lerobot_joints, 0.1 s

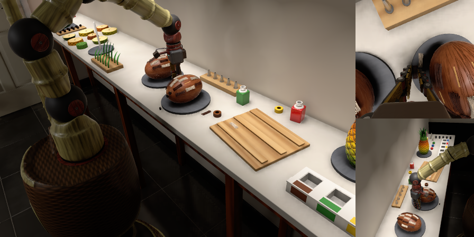R joints -22 -8 60 76 -2 52 34, 516 192 883, 0 -3 -100, -18 -98 3, 18. Torso joints 126. Base. Camera 40 -921 1510, 31 77 -55, 89 -44 -11
{"j1.pos": -22.3, "j2.pos": -8.3, "j3.pos": 60.2, "j4.pos": 76.0, "j5.pos": -1.9, "j6.pos": 52.3, "j7.pos": 33.7, "grip.pos": 13, "t1.pos": 126.0, "forward.pos": 0.0, "left.pos": 0.0, "turn_left.pos": 0.0}

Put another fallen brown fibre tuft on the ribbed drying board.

{"j1.pos": -22.3, "j2.pos": -8.3, "j3.pos": 60.2, "j4.pos": 76.0, "j5.pos": -1.9, "j6.pos": 52.3, "j7.pos": 33.7, "grip.pos": 7, "t1.pos": 125.9, "forward.pos": 0.0, "left.pos": 0.1, "turn_left.pos": 0.0}
